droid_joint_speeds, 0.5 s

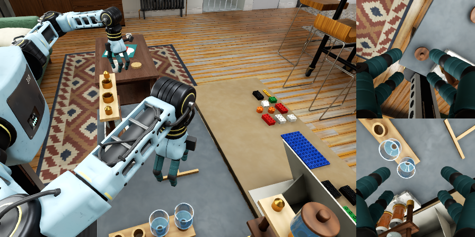R joints 106 57 -90 96 101 -102 -16, 484 -276 267, 0 1 -100, 56 83 1, 64, tips 18 -40 131, 19 40 131, -19 40 131, -19 -40 131. L joints 111 85 -97 119 -82 102 -26, 381 362 230, 0 0 -100, 50 -87 0, 33, tips 18 25 131, 19 -25 131, -19 -25 131, -19 24 131. Torso joints 582. Base. Camera 405 -601 731, 20 72 -67, 97 -25 2

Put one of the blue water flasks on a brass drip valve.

[-0.39, 0.08, -0.10, -0.14, -0.24, 0.38, -0.78, 0.42, 0.000, 0.000, 0.000, 0.000, 0.000, 0.000, 0.000, 0.000, 0.000, 0.000, 0.000, 0.000, 0.00, 0.00, 0.00, 0.00, 0.00, 0.00, 0.00, 0.70, 0.000, 0.000, 0.000, 0.000, 0.000, 0.000, 0.000, 0.000, 0.000, 0.000, 0.000, 0.000, 0.000, 0.000, 0.000, 0.000]
